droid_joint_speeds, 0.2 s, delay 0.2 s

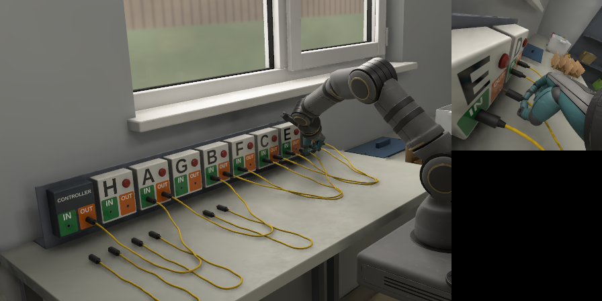R joints -13 36 -30 87 -30 41 116, 585 -190 45, 41 -5 -91, -13 -99 0, 0, tips 14 30 91, 16 43 92, 6 38 53. Torso joints 449. Base. Camera -387 1073 487, 71 -66 -25, -69 -72 -6

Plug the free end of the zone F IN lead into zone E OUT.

[0.04, 0.08, 0.03, -0.12, 0.04, 0.03, -0.03, 1.00, 0.000, 0.000, 0.000, 0.000, 0.000, 0.000, 0.000, 0.000, 0.000, 0.000, 0.000, 0.000, 0.00]
